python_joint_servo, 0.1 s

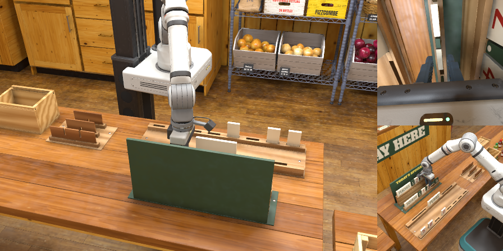R joints 64 45 89 0 46 -70, 328 -540 96, 0 0 -100, 11 -99 0, 26. Torso joints 546. Base. Camera 735 -1455 885, -32 77 -55, 93 38 -2
arm.servo_j([1.110, 0.793, 1.549, -0.004, 0.802, -1.221])
arm.gripper.move(0.026)
torso.move(0.546)
base.move(0.000, 0.000, 0.000)

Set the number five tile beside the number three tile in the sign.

arm.servo_j([1.104, 0.732, 1.543, -0.004, 0.870, -1.214])
